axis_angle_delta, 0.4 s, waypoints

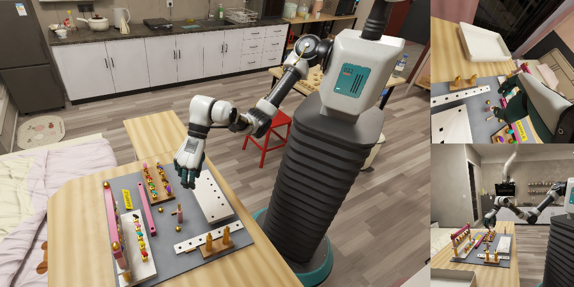R 587 -284 228, 0 1 -100, 98 22 0, 33, tips 15 23 124, 23 71 126, 6 70 125, -10 40 66, -21 39 60. Base. Camera 1011 55 801, -66 -42 -62, -57 82 5

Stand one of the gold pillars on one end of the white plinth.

position: 6.6 10.9 -8.8; rotation: -0.12 -0.06 0.99 3.6; gripper: 3.3; thumb: 0.0 0.0 0.0; index: 0.0 0.0 0.0; middle: 0.0 0.0 0.0; ring: 0.0 0.0 0.0; little: 0.0 0.0 0.0
base: 0.0 0.0 0.0
